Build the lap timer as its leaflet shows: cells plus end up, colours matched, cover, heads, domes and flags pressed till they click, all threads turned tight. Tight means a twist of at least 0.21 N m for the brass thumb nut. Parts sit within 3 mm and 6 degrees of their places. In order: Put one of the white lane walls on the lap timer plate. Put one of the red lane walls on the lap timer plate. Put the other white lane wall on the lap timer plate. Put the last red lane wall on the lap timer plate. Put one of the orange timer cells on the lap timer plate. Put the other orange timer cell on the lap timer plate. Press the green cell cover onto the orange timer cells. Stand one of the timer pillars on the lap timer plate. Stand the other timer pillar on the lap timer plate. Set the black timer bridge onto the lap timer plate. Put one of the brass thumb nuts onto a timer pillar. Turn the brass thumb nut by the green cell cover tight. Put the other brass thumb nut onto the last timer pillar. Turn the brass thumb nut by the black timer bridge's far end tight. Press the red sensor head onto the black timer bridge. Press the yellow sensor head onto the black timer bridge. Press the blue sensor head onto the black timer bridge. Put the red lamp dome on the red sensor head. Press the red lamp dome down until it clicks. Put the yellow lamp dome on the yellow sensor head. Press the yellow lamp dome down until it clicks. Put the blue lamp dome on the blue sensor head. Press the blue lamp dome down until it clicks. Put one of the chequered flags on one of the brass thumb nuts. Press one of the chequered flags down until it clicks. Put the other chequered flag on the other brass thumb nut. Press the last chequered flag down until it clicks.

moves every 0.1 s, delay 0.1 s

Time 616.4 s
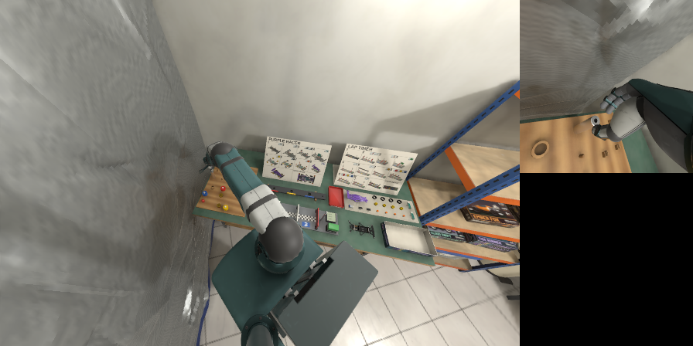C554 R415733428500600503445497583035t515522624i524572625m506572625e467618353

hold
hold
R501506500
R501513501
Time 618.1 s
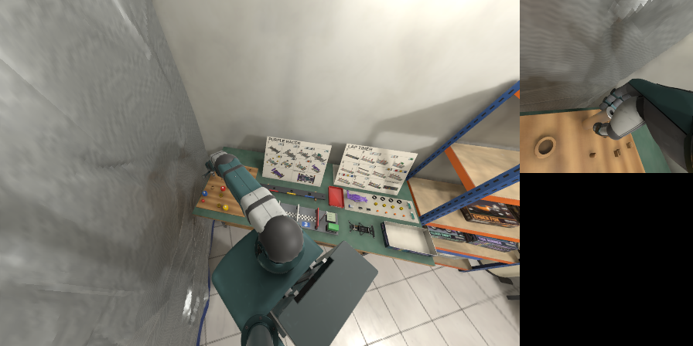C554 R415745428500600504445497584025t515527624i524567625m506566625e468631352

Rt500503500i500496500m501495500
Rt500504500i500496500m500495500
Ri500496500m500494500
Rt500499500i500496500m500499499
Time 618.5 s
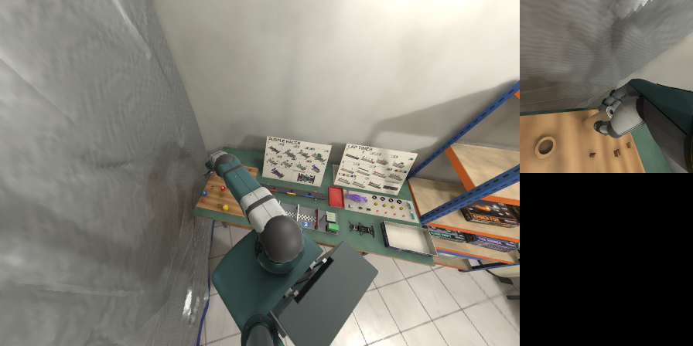C554 R415745428500600504445497584016t515530624i524562625m507560626e468631352

Rt500503500i500499500m500498499
Rt501510498i499498499m499496498
Rt502516495i499496498m499493497
R500499500t501511497m500495498
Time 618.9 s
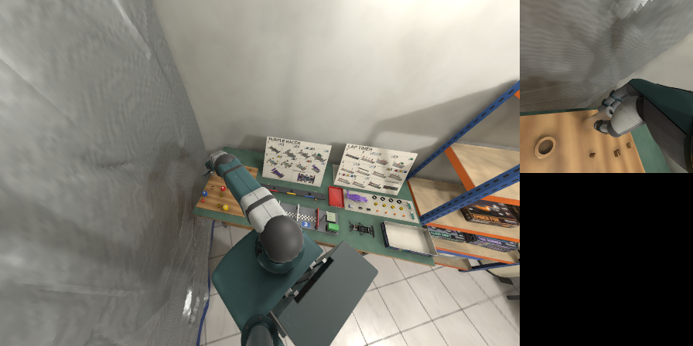C554 R415745428500600504445497584014t515531625i524561625m506559625e468631352

R500493500t501511497i499494498m500494498
R500484500t500510497i499493498
R501475500
R505469498500501500500t500511497
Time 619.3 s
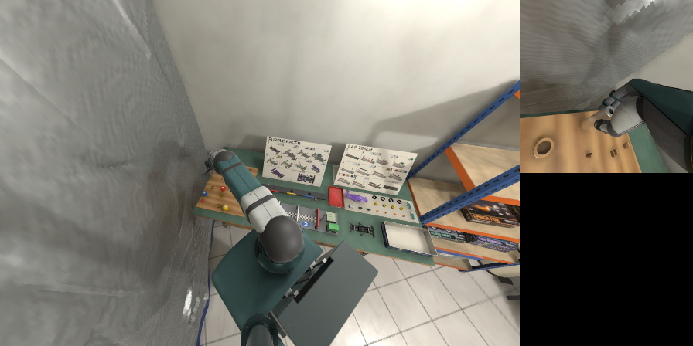C554 R416741428500600504445497584013t515532624i524561625m506558625e467627352

R523473490500503500500t501513496i499493498m500493497
R543481481500505500500t501515496
R553487476499506500500t501516495i499492498m499492497
R557491475499506499500
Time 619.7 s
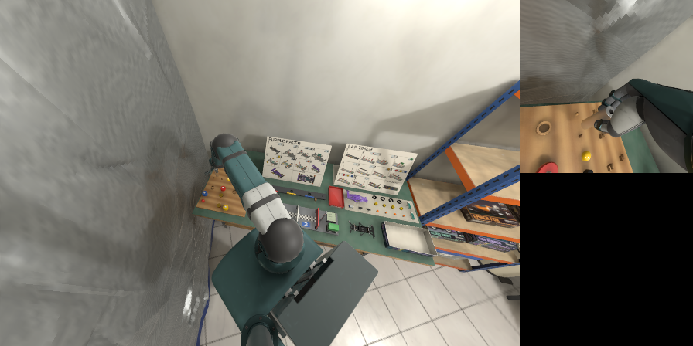C554 R428730423499600504450496586013t515532624i524561625m507558625e470608354

R558492474499507499500
R558492474499508500500
R559492474499509500500
R560493475499509499500
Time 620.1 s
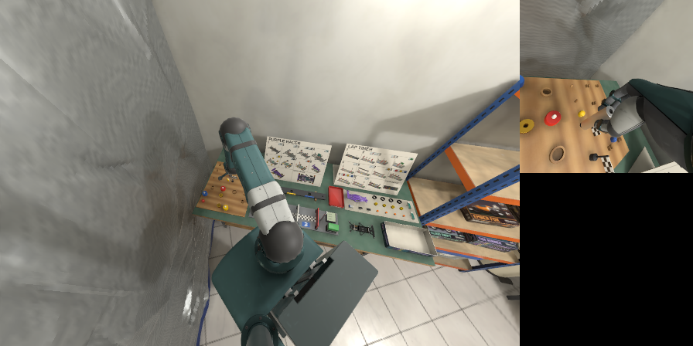C554 R453726411499600504460496591012t515532624i524561625m506558626e479594356

R559493475499509499500
R559493475499510499500
R560492474500512500500
R560492475500512500500
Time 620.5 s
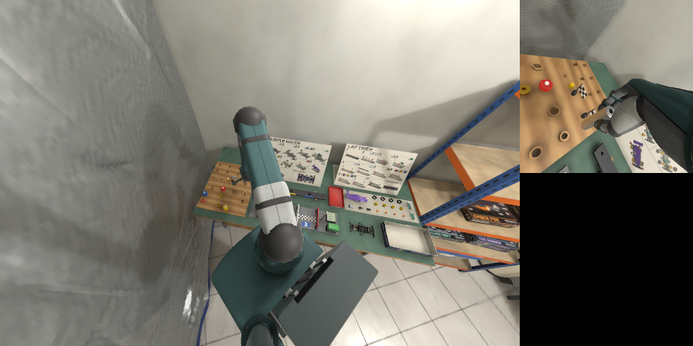C554 R478723400500600504474496596012t515532624i524561625m506558626e491585357

R561493475499513499500
R560493475499514499500
R560492474500515500500
R561492474500516500500
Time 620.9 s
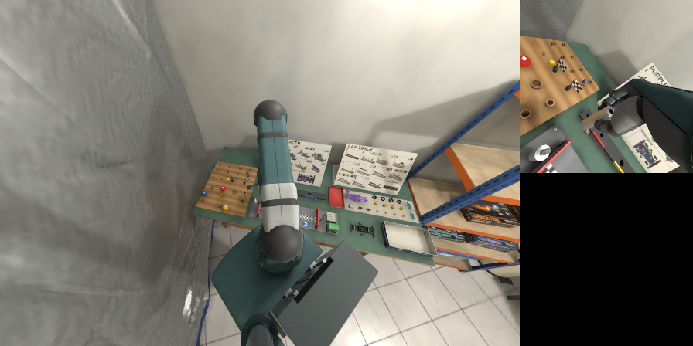C554 R503719388501600503494497600012t515532624i524561625m506558626e506580357

R561493474499516499500
R561493475499517499500
R561492474500518500500t501514496i498490497m500496498
R561492474500519500500
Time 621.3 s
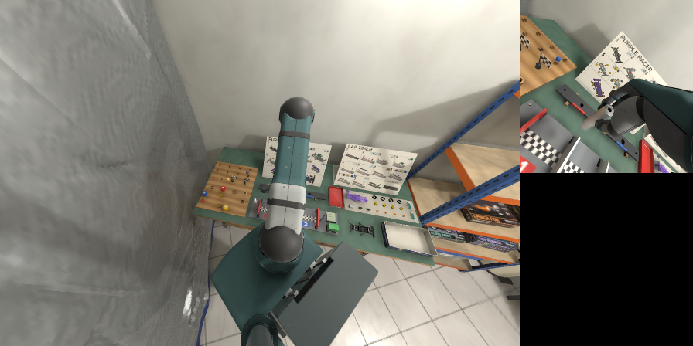C554 R528716377502600503519497598010t515533624i524562626m506555625e525576355

R562492474500519499500
R562493473499519499500
R562493473499519499500
R561492473500519499500
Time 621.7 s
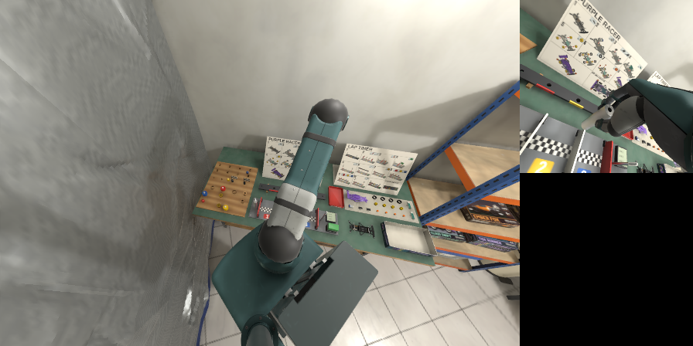C554 R554712366502600502546497589010t515533624i524562626m506555625e544573347

R562492472500519499500
R561492472499518500500
R558492474499517500500
R552493476500514499500i497489496m500497499
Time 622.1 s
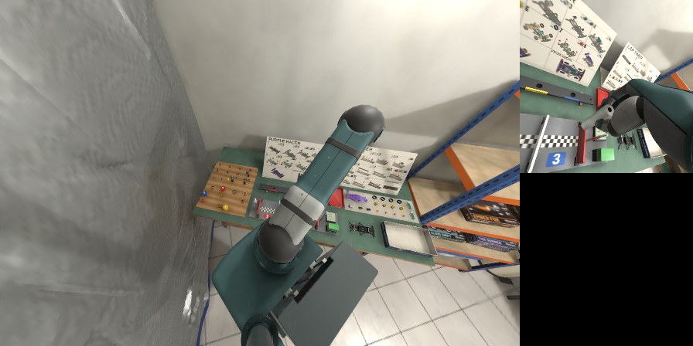C554 R578709355502600501568498573010t515533624i524562626m506555625e560569333

R538495482500510499500
R525497488500506500500
R513499494
R505499497500501499500
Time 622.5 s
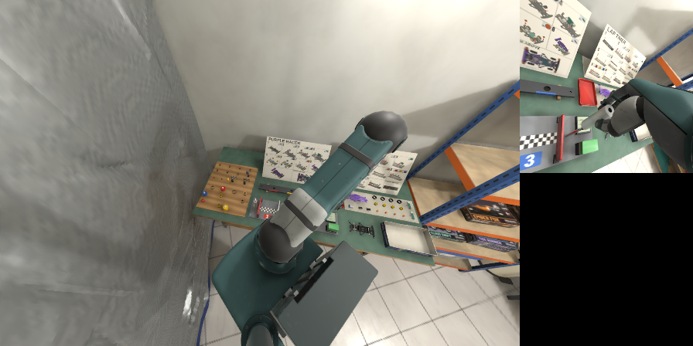C554 R592707349503600501577497563010t514533624i523562626m506555625e566567324

hold
hold
hold
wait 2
R500504499501501500500
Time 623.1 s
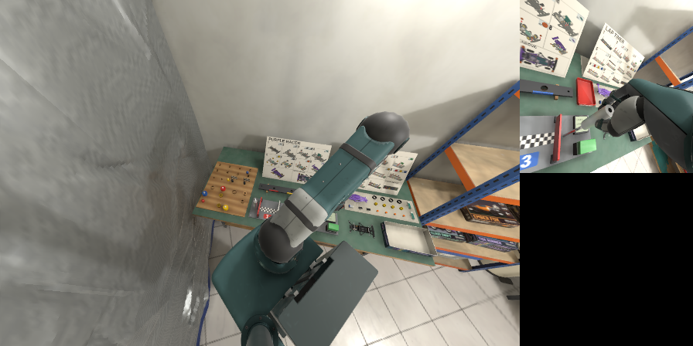C554 R593707348504600501578497563010t514533624i523562626m506555625e567567323

R501508498502502500500i498488496m501498499
R501511498502503500500
R501512497503503500500
R500511498
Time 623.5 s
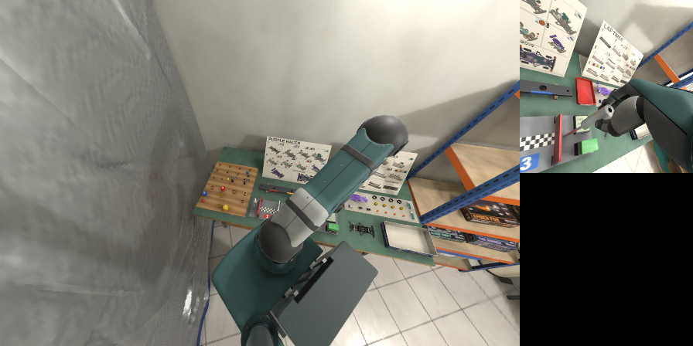C554 R593710348504600503579495561010t514533624i524562626m506555625e569570324

R500509499501501500500
R500507500
R500506500
hold
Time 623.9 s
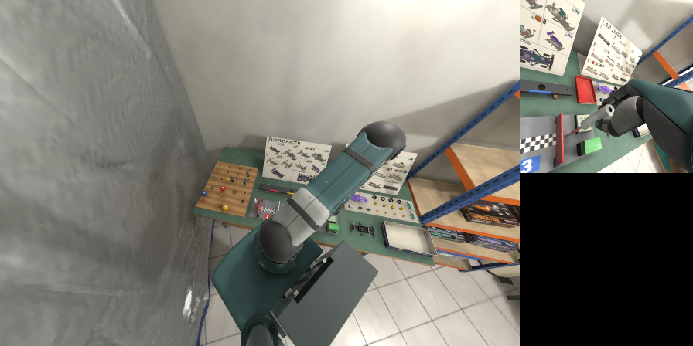C554 R594713347504600505581494559010t514533624i524562626m507555625e572574326

R500504499m499500500
hold
hold
R499503500t504513495m501500500
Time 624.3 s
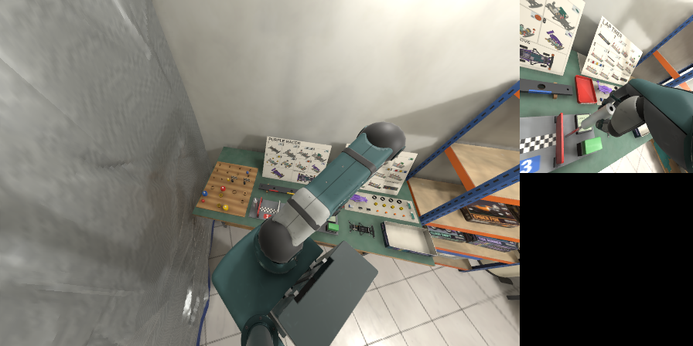C554 R594714347504600505581494559009t513534624i523562626m506555624e572575326

hold
hold
R500501499
R499501498
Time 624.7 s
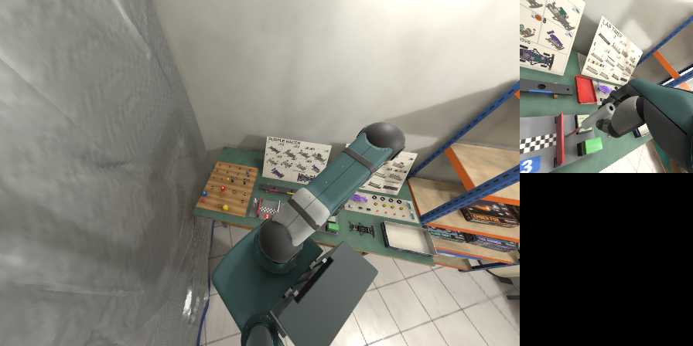C554 R594714347504600505581494559009t513534623i523562626m507555624e572575326

Rt505513496i498487495
R500500500
R500500501
R501500501
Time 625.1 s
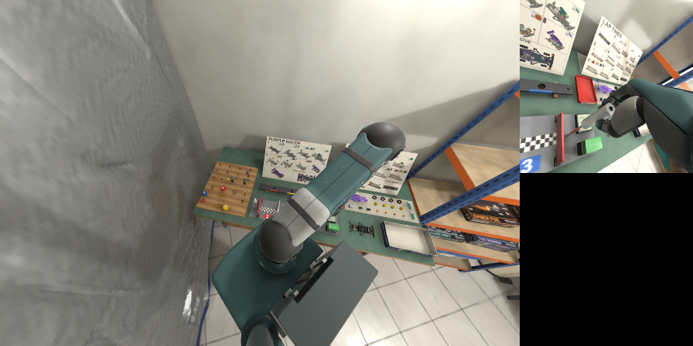C554 R594714347504600505581494559009t514534623i524562625m507555624e572575326

R501499500
R501500499
R500501499
R500502500
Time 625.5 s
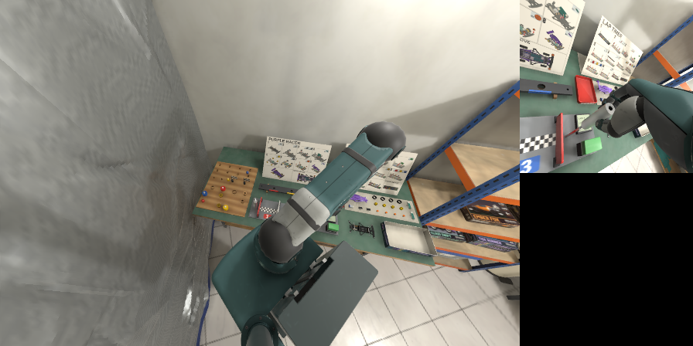C554 R594714347504600505581494559010t514534623i524562625m507555624e572575326

R500503500
R500503500
R500502500
R500502500
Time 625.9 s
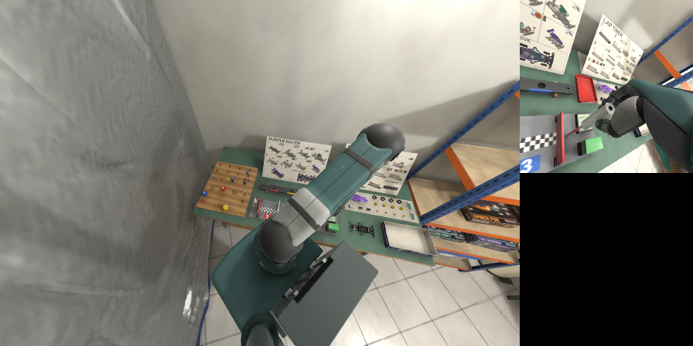C554 R594715347504600505581494559010t514534623i524562625m507555624e572576326

R500503500
R500503500
R500503500m500501501
R500503499499499500500
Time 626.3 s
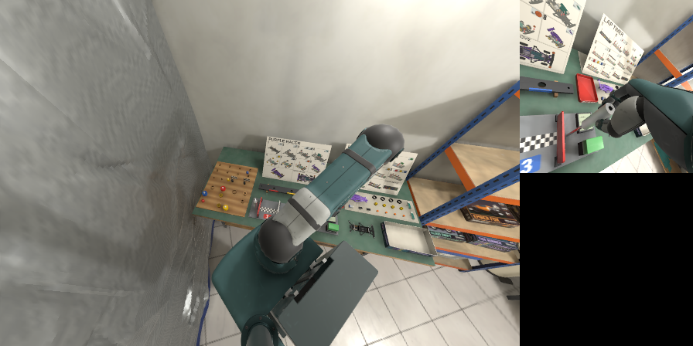C554 R594716347504600505581494559010t514534623i524562625m507555624e573577326

R500503499
R500503500
R500503500
R500503500t505513497m500499500
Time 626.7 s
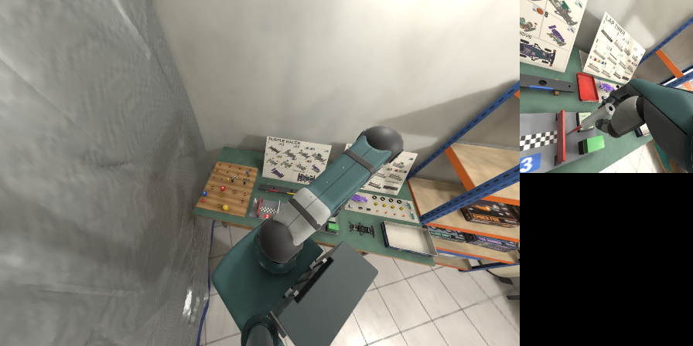C554 R594718347504600504580495560010t514534623i524562625m507556625e573579327

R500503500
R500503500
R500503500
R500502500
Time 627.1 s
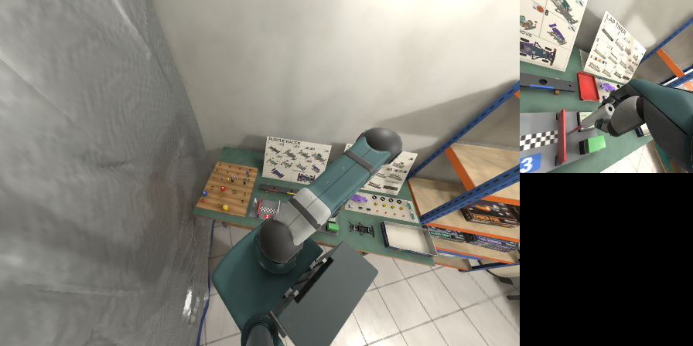C554 R594719347504600504580495560010t515533624i524562625m507555625e574580327

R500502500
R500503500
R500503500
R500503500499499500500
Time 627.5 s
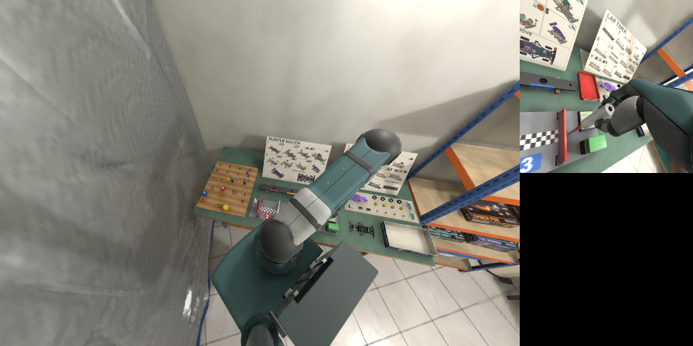C554 R594721347504600504580495560010t515533624i524562625m507555625e575582328

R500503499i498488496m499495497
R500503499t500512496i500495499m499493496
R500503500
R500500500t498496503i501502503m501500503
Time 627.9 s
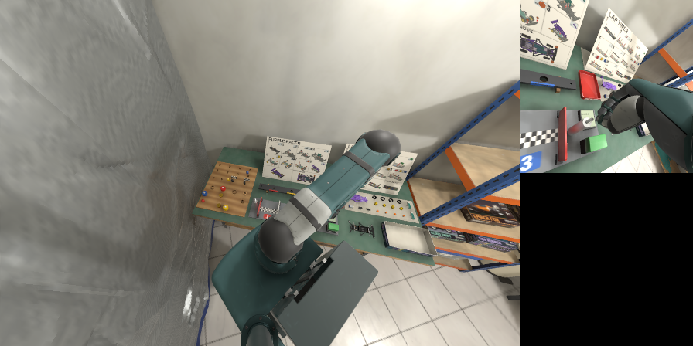C554 R594722347504600503580495560000t518543622i522554623m506551623e575583328

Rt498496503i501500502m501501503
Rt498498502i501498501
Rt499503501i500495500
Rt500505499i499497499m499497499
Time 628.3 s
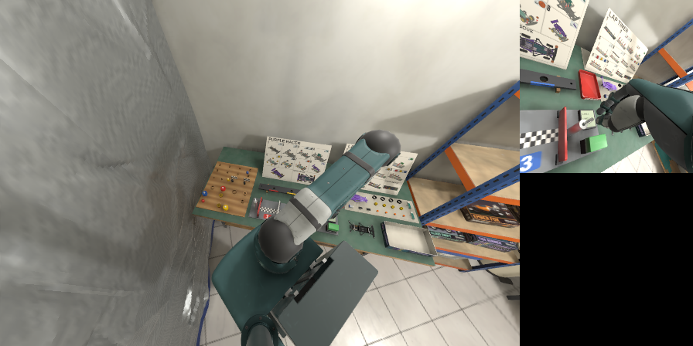C554 R594722347504600503580495560000t516540624i524554626m507551625e575583328

Rt501512495i498494497m499494497
R500502500t501510496i499495498m499495497
R500507500t500503499i500498500m500499499
R500514500
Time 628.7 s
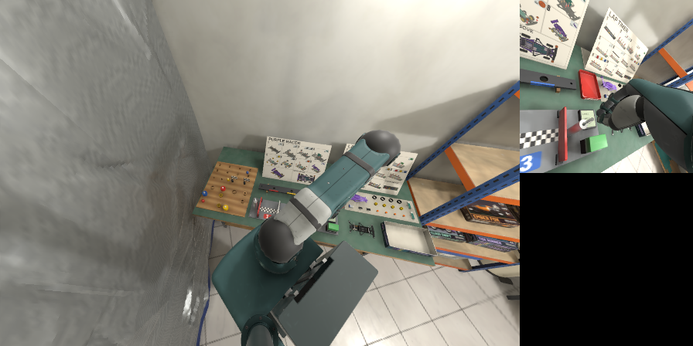C554 R594722347504600503580495560000t516543624i524552625m506549625e575583328

R500522500
R500527500t500503499
R499531499t501506498i499496498m500495499
R499531500t502508497m500494498
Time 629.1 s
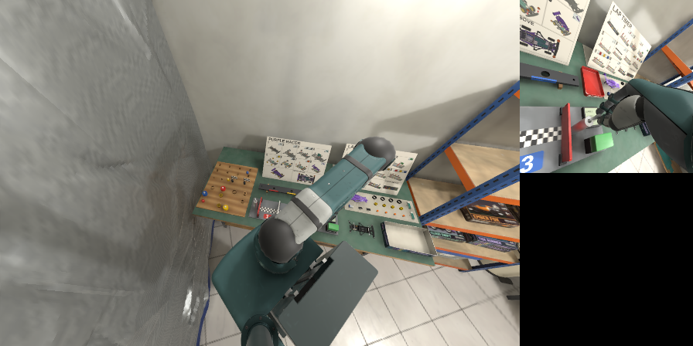C554 R594731347504600503580495560000t514542624i525554627m506550625e578592330

R499529499t502509497i498493497
R500501501t503510497m499494497
Rt502511496m499494497
Rt503512496i498492497m499493497
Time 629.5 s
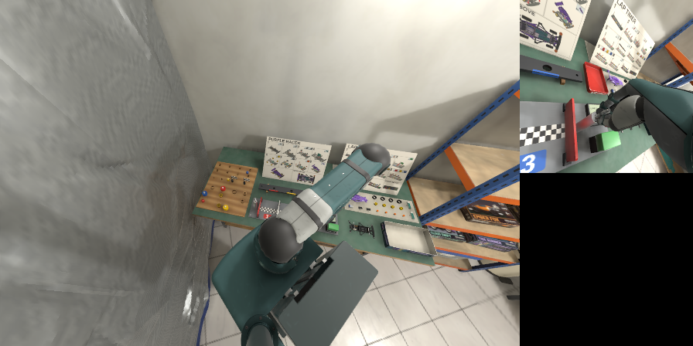C554 R594736347504600503580495560000t514541624i525554626m507549625e579597331

Rt503513495
Rt503514495i497491497m499493496
R500500500t503515495m498492496
Rt503516494
Rm499492496
Ri498491496
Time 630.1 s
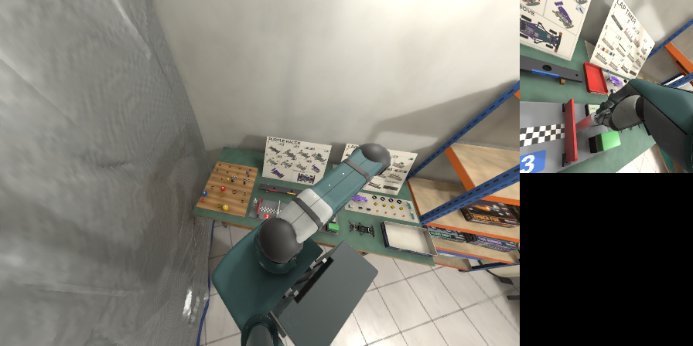C554 R595736347504600503580495560000t513542624i524553626m505548625e579597330

R500500500
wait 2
Rt503515494m498493496
Rt503514494
Rt503511495i498494498m499497497
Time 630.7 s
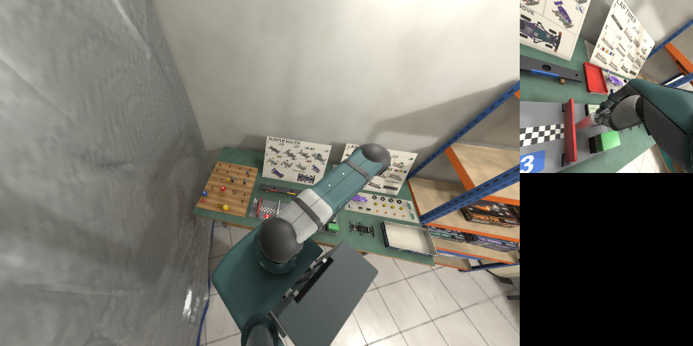C554 R595736347504600503580495560000t514542624i524553625m506548626e579597330

Rt503496499i499504500m501507500
Rt502482500i500515500m500519501
Rt502477501i501518500m500520501
Rt502479501i500515500m501518501
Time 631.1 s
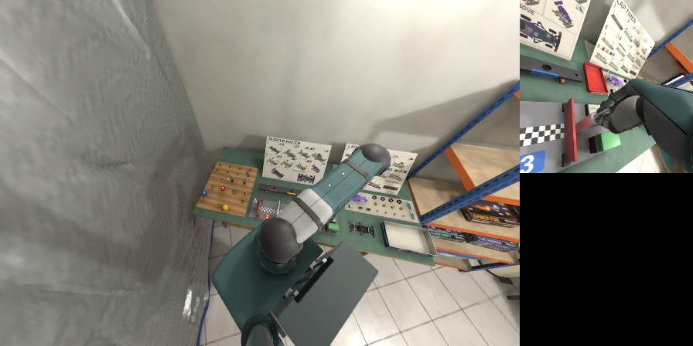C554 R595736347504600503580495560004t514538623i524558625m505556625e579597330

Rt500491500m501509500
Rt500498500
hold
R499496500m501500500
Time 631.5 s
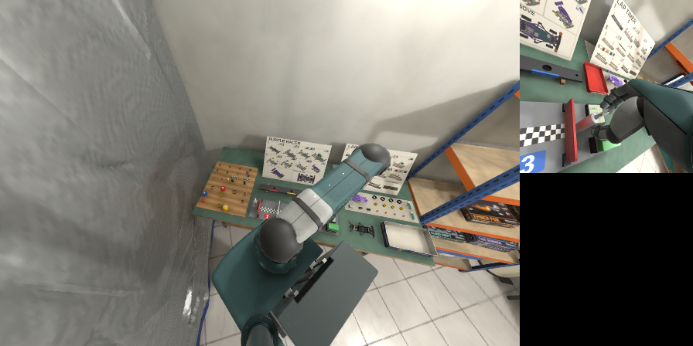C554 R595736347504600503580495560038t516519624i524572625m505573626e579597330

R499488500t499502501
R498478502m501499499
R496469505500498500500
R487477516499493499500
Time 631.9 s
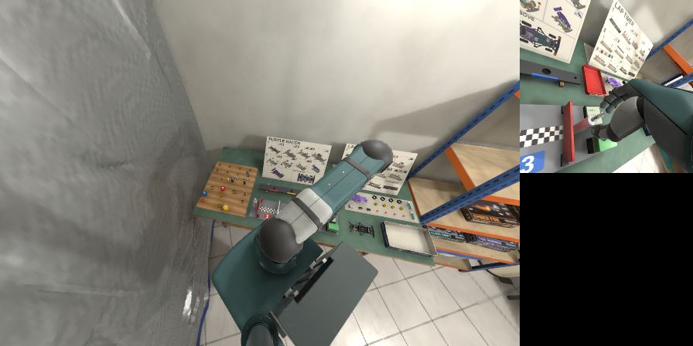C554 R594731347504600503580495560037t515521625i524572625m506573626e577591330

R473497533498486499500
R464512545497481499500
R460516550497479499500
R459517550497479498500
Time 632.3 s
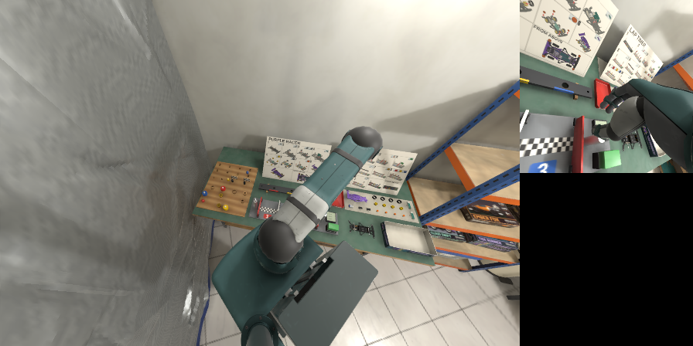C554 R585727360505600501567496574036t515522625i524572625m507572625e568588338

R458516550498480498500
R458516550498481498500
R458517551498481498500
R460519548498483498500
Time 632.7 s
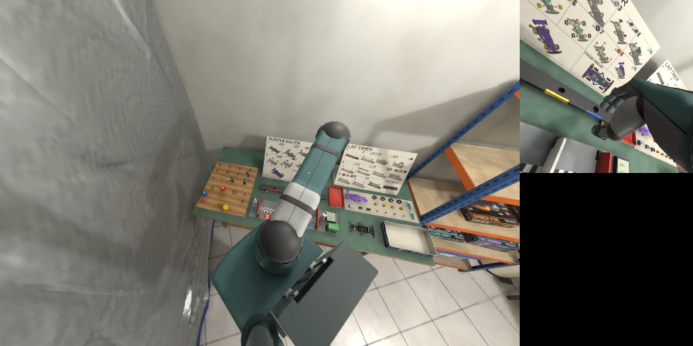C554 R568734381508600498541498591035t515522625i524572625m507572625e554594352

R464523541498485498500
R474525529499490499500
R486522515500495500500
R494515505
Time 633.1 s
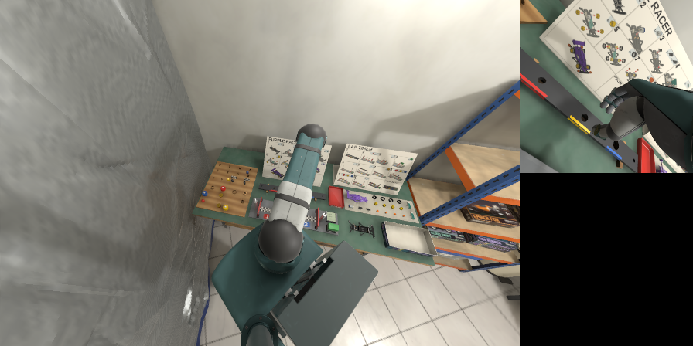C554 R554744398512599497520500598035t515522625i524572625m507572625e542604360

R498507501501500500500
hold
hold
hold
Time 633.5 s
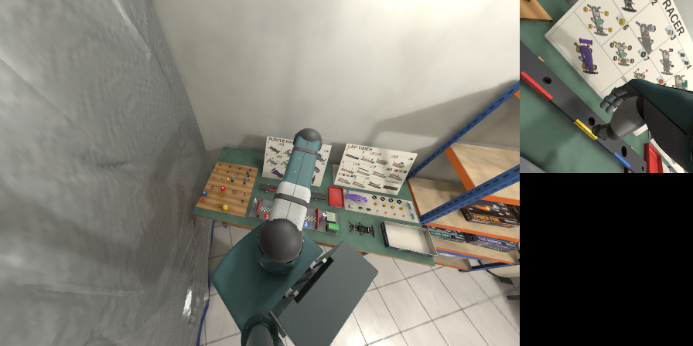C554 R553748399512599498519500598035t515522625i524572625m507572625e541608361

hold
R500505500
R501510500
R501516500
R500520499
